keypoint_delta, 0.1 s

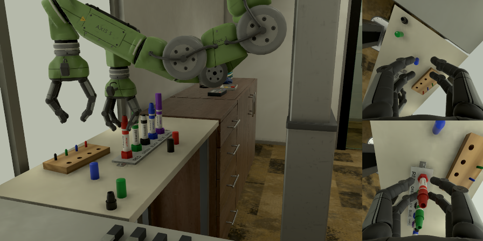R -189 276 1009, 0 100 1, -99 0 16, 31, tips 19 -24 146, 18 23 147, -18 17 145, -18 -17 145. L -274 193 813, 0 100 0, -98 0 -18, 31, tips 19 23 147, 18 -24 146, -18 -24 146, -18 24 147. Base. Camera 398, -1 25 97, 100 2 0

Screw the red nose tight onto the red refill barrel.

R497500501503499490498499508t500500500i500500500m500481491r500519492 L500500500505500501496500499t500501499i500499500m500500500r500500500 B500500500
